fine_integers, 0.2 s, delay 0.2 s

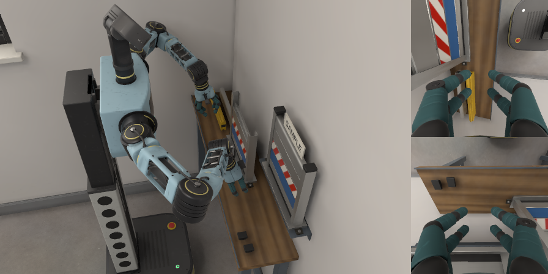R 395 -224 192, 33 1 -94, -1 100 0, 39, tips 19 -28 131, 19 27 131, -19 27 131, -19 -27 131. L 373 219 194, 22 -1 -98, -98 0 -22, 28, tips 19 22 131, 19 -22 131, -19 -22 131, -19 23 131. Base. Camera 125 -1087 1309, 12 71 -69, 98 -19 -1
39525,-22426,19201,-127,28084,77,3866,1852,-2758,13075,1857,2728,13106,-1857,2725,13065,-1857,-2744,13081,37301,21905,19408,-21082,21099,-2360,2845,1863,2229,13129,1857,-2236,13098,-1857,-2237,13098,-1857,2257,13096,0,0,0

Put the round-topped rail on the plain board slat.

39530,-22427,19198,-119,28086,68,3864,1852,-2766,13074,1857,2666,13108,-1857,2744,13064,-1857,-2761,13080,39625,31550,14626,-21081,21087,-2263,2896,1863,2249,13134,1857,-2274,13106,-1857,-2272,13105,-1857,2290,13104,-15,-20,0
